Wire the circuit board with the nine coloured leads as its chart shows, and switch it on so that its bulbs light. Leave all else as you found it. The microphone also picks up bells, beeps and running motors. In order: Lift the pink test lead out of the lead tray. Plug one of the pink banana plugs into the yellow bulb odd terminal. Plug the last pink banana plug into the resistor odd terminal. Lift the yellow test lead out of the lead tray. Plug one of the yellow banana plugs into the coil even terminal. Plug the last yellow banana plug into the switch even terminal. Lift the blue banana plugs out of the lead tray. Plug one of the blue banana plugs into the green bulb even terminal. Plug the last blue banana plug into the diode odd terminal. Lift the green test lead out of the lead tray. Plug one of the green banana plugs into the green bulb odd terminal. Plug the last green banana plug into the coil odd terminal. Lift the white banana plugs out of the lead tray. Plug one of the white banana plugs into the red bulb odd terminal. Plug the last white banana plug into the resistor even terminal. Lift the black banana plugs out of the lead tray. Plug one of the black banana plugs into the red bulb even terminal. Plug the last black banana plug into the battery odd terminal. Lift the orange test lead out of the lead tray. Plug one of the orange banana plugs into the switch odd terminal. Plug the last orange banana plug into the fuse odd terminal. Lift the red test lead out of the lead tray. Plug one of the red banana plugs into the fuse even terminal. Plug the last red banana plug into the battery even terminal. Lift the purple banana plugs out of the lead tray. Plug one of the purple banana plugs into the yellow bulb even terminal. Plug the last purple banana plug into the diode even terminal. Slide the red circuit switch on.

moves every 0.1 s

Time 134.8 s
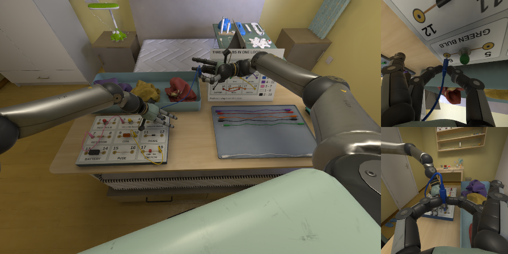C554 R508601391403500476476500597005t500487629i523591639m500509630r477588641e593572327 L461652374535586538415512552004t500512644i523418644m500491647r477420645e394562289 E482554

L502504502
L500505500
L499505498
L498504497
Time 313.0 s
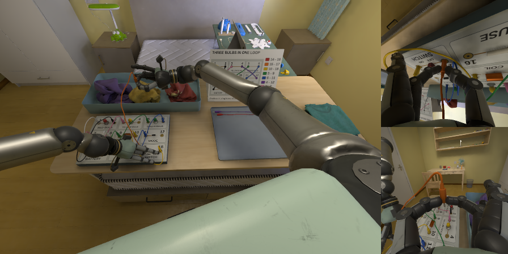C554 R441602381403500476476500597005t500487629i523582643m500509630r477582643e558585334 L441657330532587538415508552004t500509643i523414642m500488646r477413641e366558261 E481554

L500502498t500507500i500489492m500500499r500487490
Rt500504498m500495498 L500496498t500512502i500482486m500493501r500489491
L499485496t500512502m500492502r500490491
L497473493i500490491m500492501r500493494
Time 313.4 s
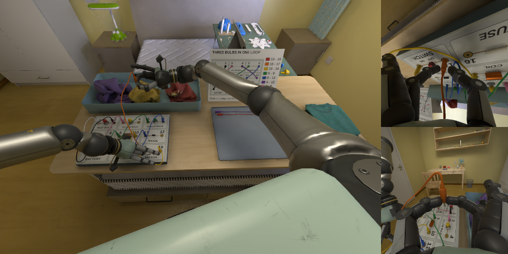C554 R441602381403500476476500597005t500487629i523582643m500509631r477582643e559584333 L441654328531588537415508552017t500518645i523401633m500483646r477404635e365557259 E481554

L494463487t500504500m500497500r500494495
Re496499502 L491457482t500501500i500497498r500494495e489476478
L488453479i500496496m500501500r500496496e488474472
L486453480500502500500i500497497r500497497e488476468
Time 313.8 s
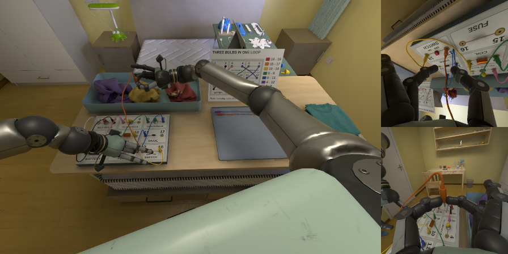C554 R441602381403500476476500597005t500487629i523582643m500510631r477582643e559585333 L438639323531587537415508552024t500522645i523399631m500480646r477399631e360547250 E481554

L487457496500507500500
L490461516499512501500
L494467537500517502500
L497471551500520502500
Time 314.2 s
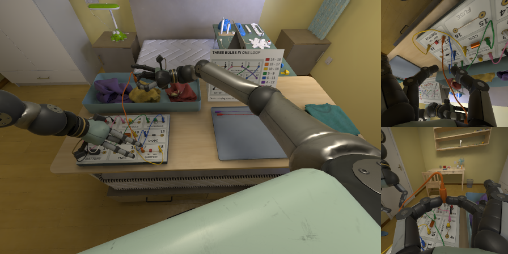C554 R441602381403500476476500597005t500487629i523582643m500510631r477582643e559585334 L432620328535588532425507565024t500522645i523397629m500480647r477397629e361539248 E481554

L498472557501521502500e524480544
L498471557502521501500e530478546
L498471557503522501500
L497471558503522501500
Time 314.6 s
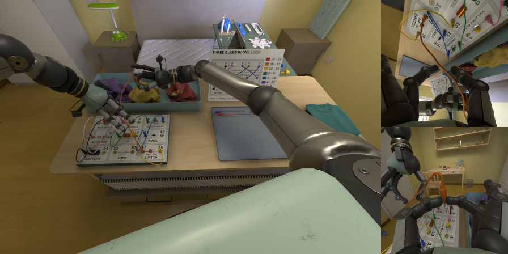C554 R441602381403500476476500597005t500487629i523582643m500510631r477582643e559585333 L431610349542588522446505584024t500522645i523397629m500480647r477397629e373530266 E481554

L497472556503521500500
L498475551503518499500e559486549
L499480539503514499500e553491538
L499485526503509500500
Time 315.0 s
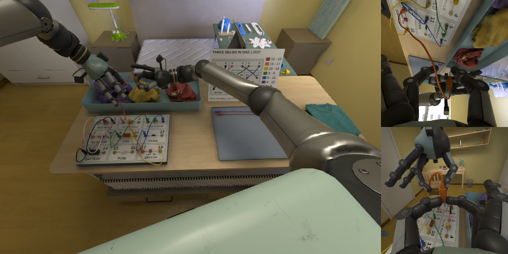C554 R441602380403500476476500597005t500487629i523582643m500510631r477582643e559585333 L430598373548587511475502597024t500522645i523397629m500480647r477397629e395524285 E482554

L498491512502505500500
hold
hold
Lm500501500
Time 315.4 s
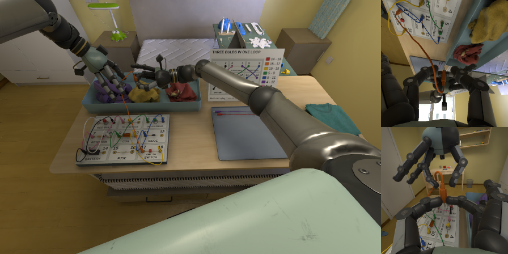C554 R441601380403500476476500597005t500487629i523582643m500510631r477582643e559585333 L430596377549587510480501598024t500522645i523397629m500480647r477397629e400524288 E481554

hold
hold
L501500498
L501500497
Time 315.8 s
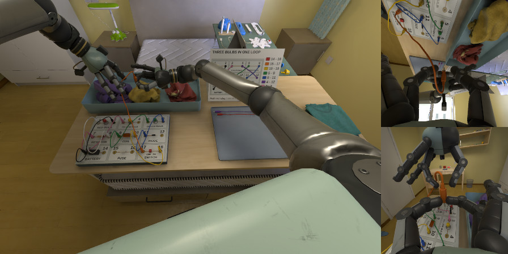C554 R441602380403500476476500597005t500487629i523582643m500510631r477582643e559585333 L430596377549587510479500598024t500522645i523397629m500480647r477397629e400524288 E481554

hold
hold
L500499498
hold
L501499498500497500500t500502500m500498499
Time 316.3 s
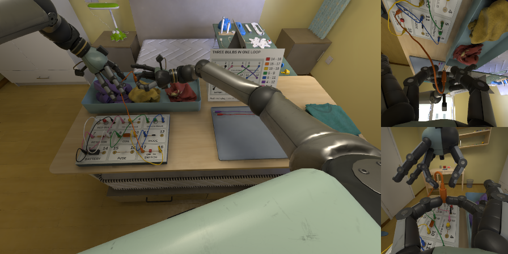C554 R441602380403500476476500597005t500487629i523582643m500510631r477582643e559585333 L430596377549587510479500598023t500522645i523397629m500480647r477397629e400524288 E481554

L504498497500492501500
L507496495500485501500
L512493493500476501500m500499500
L514492494500472500500
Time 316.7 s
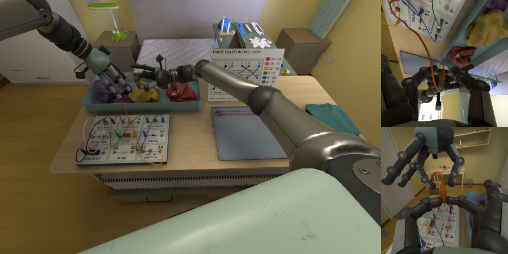C554 R441602380403500476476500597005t500487629i523582643m500510631r477582643e559585333 L433595376544587520458500591027t500523645i523397629m500478646r477397629e391524283 E481554

R500499498 L516493498501474499500
L516496501501479499500
L514499503500486499500
L509499504500492499500
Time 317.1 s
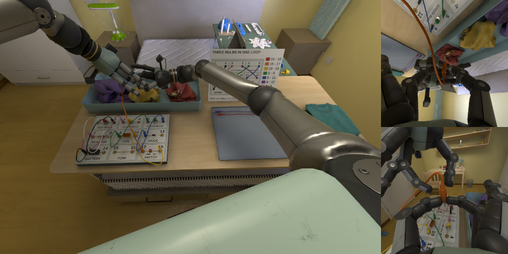C554 R441602381403500476476500597005t500487629i523582643m500510631r477582643e559585333 L439594377536587534432500573027t500523645i523397629m500478646r477397629e387526280 E481554

hold
hold
hold
hold
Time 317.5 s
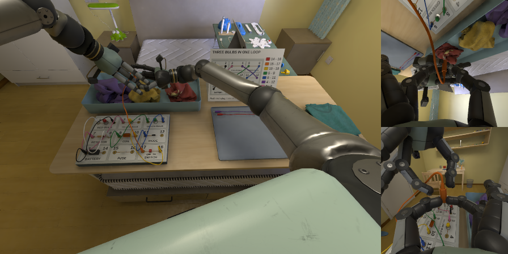C554 R441602380403500476476500597005t500487629i523582643m500510631r477582643e559585333 L440593377536586535430500571027t500523645i523397629m500478646r477397629e387526280 E481554

hold
L503502501500500501500t500499500
L506503503500501501500t500495500m500504501
L506502503
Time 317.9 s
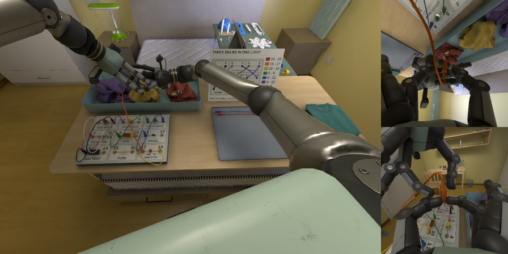C554 R441602381403500476476500597005t500487629i523582643m500510631r477582643e559585333 L441594378536587535431500572026t500522645i523397629m500479646r477397629e389526282 E481554

L504500501t500495500m500504500
Rt500502499m500494496 Lt500495500m500505500
Lt500495500m500505500
L500500499t500495500m500505500
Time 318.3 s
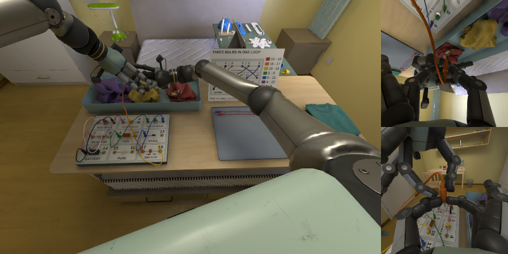C554 R441602381403500476476500597005t500487629i523582643m500510631r477582643e559585333 L442594379536587535431500572015t500517645i523397629m500483647r477397629e389526282 E481554

Lt500495500m500506500
Lt500501500m500506500
Lt500501500m500506500
Lm500507499
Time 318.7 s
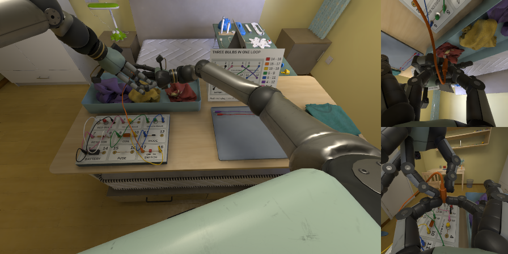C554 R441602381403500476476500597005t500487629i523582643m500509631r477582643e559585333 L442594379536587535431500572011t500516645i523397629m500487648r477397629e389526282 E481554

Lm500508499
Lm500508499
Lt500493498i500501501m500509496r500501501
Lt500484493i500505504m500521488r500505504
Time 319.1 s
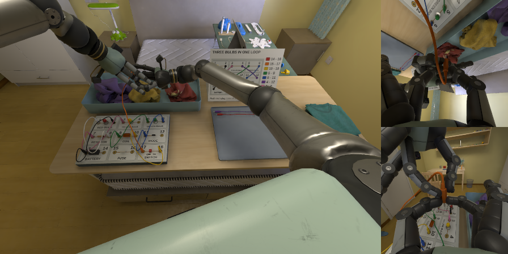C554 R441602381403500476476500597005t500487629i523582643m500510631r477582643e559585333 L442594379536587535431500572007t500516645i523397629m500491648r477397629e389526282 E481554

Lt500476488i500506505m500532479r500506505
L499499500500499500500t500476488i500506505m500534478r500506505
Lt500477488i500506505r500506505
L500499499i500506505m500534478r500506505
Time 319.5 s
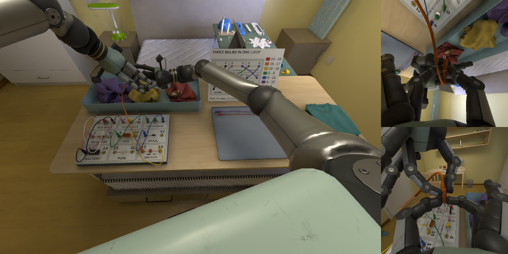C554 R441602381403500476476500597005t500487629i523582643m500510631r477582643e559584333 L442594379536587535430500572004t500513644i523403634m500491647r477403634e389526282 E481554

Li500507505r500507505
Li500507504r500507504
Rm500495497 Li500507504r500506504
Rt500501500m500498499 Li500507504r500507504
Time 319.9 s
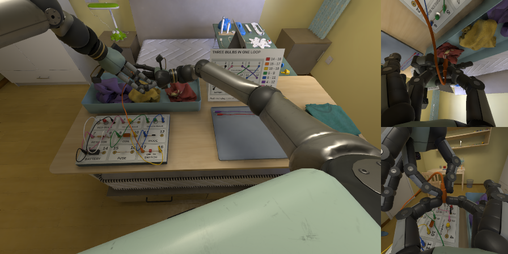C554 R441602381403500476476500597005t500487629i523582643m500510631r477582643e559584333 L442594379536587535430500572004t500513644i523413640m500491647r477412640e389526282 E481554

Rt500499500m500501500 Li500507504r500507504
Lt500480490i500507503m500531481r500504502
Rt500498500m500501500 Lt500486494i500505503m500523488r500504502
Rt500498500m500501500 Lt500490496i500505502m500517492r500504502
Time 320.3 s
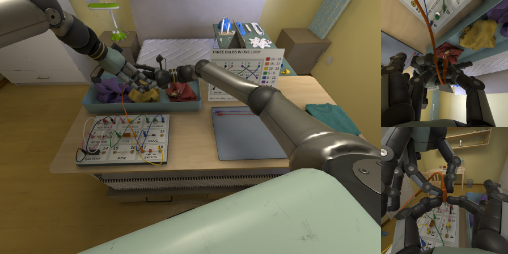C554 R441602381403500476476500597007t500487629i523582643m500511631r477582643e559585333 L442594379536587535430500572004t500513644i523420644m500491647r477418643e389526282 E481554

Rt500496500m500503499
Rt500495500i500507496m500506499r500507496 Li500501500
Rt500496500i500512493r500513492 Lr500501500
Ri500513492m500503500r500513491
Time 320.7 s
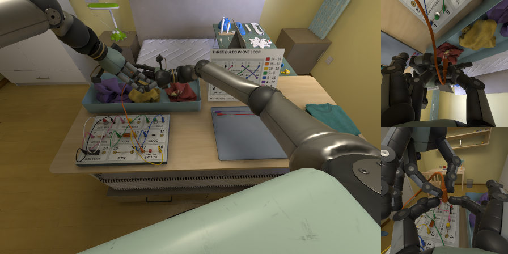C554 R441602380403500476476500597016t500482629i523588640m500516630r477588640e559585333 L442594379535587535430500572005t500514645i523423645m500491647r477422645e389526282 E481554

Ri500511493r500513491
Ri500509493r500509493
R501499499i500507495r500506495
R506500500
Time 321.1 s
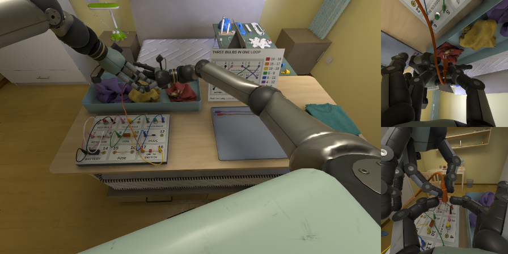C554 R441602381403500476476500597018t500481629i523600631m500517630r477600631e559585333 L442594379536587535430500572005t500514645i523422645m500491647r477422645e389526282 E481554

R512500501r500503497
R522501503502500500500i500501499
R530501504506499499500
R534501503515498497500r500503497
